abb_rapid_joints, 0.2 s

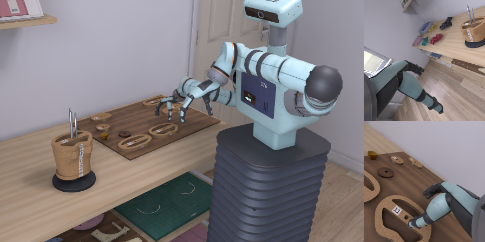R joints -35 14 38 136 43 -87 81, 190 -516 840, 25 8 -96, 29 -96 0, 67, tips 13 -1 105, 18 79 105, 3 78 105. L joints 116 69 -79 126 113 -99 115, 431 119 1155, 0 0 -100, -100 0 0, 81, tips 13 10 103, 18 -89 104, 3 -90 105. Torso joints 257. Base. Camera 1071 1061 1668, -48 -77 -42, -86 50 6
T_ROB_R: MoveAbsJ [-34.6,13.8,37.8,136.3,42.7,-86.5,80.7], vmax, fine, tool0;
T_ROB_R: g_MoveTo 67.0;
T_ROB_R: Set_thumb [12.7,-0.7,104.7];
T_ROB_R: Set_index [17.7,79.3,105.4];
T_ROB_R: Set_middle [3.1,78.5,104.8];
T_ROB_L: MoveAbsJ [116.5,68.7,-78.8,126.2,112.8,-98.7,115.3], vmax, fine, tool0;
T_ROB_L: g_MoveTo 80.6;
T_ROB_L: Set_thumb [12.8,10.3,103.3];
T_ROB_L: Set_index [17.8,-89.1,104.2];
T_ROB_L: Set_middle [3.4,-89.6,105.2];
Set_torso [256.5];
Set_base [0.0,0.0,0.0];

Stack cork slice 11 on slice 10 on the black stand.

T_ROB_R: MoveAbsJ [-36.5,12.6,37.6,134.1,41.1,-81.1,77.5], vmax, fine, tool0;
T_ROB_R: g_MoveTo 67.4;
T_ROB_R: Set_thumb [12.7,-0.9,104.7];
T_ROB_R: Set_index [17.7,79.2,105.4];
T_ROB_R: Set_middle [3.2,78.0,104.8];
Set_base [0.1,0.0,0.0];
